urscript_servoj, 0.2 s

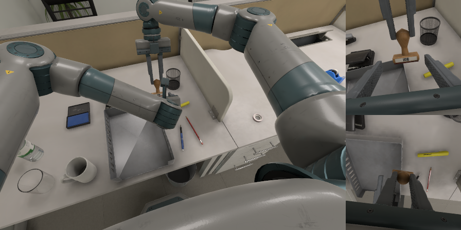R joints 86 23 -87 73 -76 99 -123, 632 -116 204, -35 7 -94, -9 -99 -4, 29. L joints 87 -2 -115 115 -150 97 -60, 577 -101 159, 80 -5 -60, -10 -99 -5, 100. Torso joints 717. Camera 125 -24 681, 54 -18 -82, -31 -95 0
servoj([1.4956, 0.3940, -1.5248, 1.2805, -1.3221, 1.7280, -2.1489]) # right
rq_move(197) # right
servoj([1.5204, -0.0298, -2.0145, 2.0129, -2.6248, 1.6891, -1.0519]) # left
rq_move(56) # left
set_torso([0.717])

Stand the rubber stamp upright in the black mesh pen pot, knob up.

servoj([1.5268, 0.4347, -1.5345, 1.2996, -1.4184, 1.6722, -2.1953]) # right
rq_move(255) # right
servoj([1.5824, -0.0292, -2.0291, 2.1016, -2.5747, 1.7221, -0.9855]) # left
